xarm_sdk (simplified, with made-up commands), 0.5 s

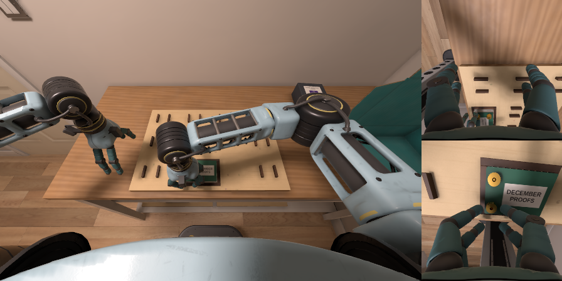R 293 76 60, 1 -1 -100, 10 -100 1, 27, tips 19 -22 131, 19 22 131, -19 21 131, -19 -21 131. L 367 294 110, 0 0 -100, 100 -1 0, 112, tips 19 65 131, 19 -65 131, -19 -66 131, -19 65 131. Base. Head 0 56. Camera 124 2 540, 56 0 -83, 0 -100 0
right.set_servo_cartesian([293.4, 76.3, 59.7, 179.6, -0.4, 5.5])
right.set_gripper_position(207)
right.move_thumb(18.5, -21.7, 130.8)
right.move_index(18.6, 21.7, 130.8)
right.move_middle(-18.6, 21.4, 131.0)
right.move_ring(-18.6, -21.2, 131.0)
left.set_servo_cartesian([367.5, 293.6, 110.0, -179.9, 0.0, 89.3])
left.set_gripper_position(850)
left.move_thumb(18.6, 65.3, 131.3)
left.move_index(18.6, -65.0, 131.3)
left.move_middle(-18.6, -65.7, 131.1)
left.move_ring(-18.6, 65.3, 131.4)
base.move(0.0, 0.0, 0.0)
head.move(0.0, 56.0)

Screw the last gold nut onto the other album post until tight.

right.set_servo_cartesian([307.4, 59.5, 59.7, 179.6, 0.4, 77.5])
right.set_gripper_position(205)
right.move_thumb(18.5, -22.2, 130.8)
right.move_index(18.6, 22.2, 131.0)
right.move_middle(-18.6, 21.7, 131.0)
right.move_ring(-18.6, -21.0, 130.8)
left.set_servo_cartesian([367.6, 293.7, 110.0, -179.9, -0.1, 89.3])
left.move_thumb(18.6, 65.2, 131.3)
left.move_index(18.6, -64.9, 131.4)
left.move_middle(-18.6, -66.5, 131.1)
left.move_ring(-18.6, 65.6, 131.4)
base.move(-0.1, 0.0, 0.0)
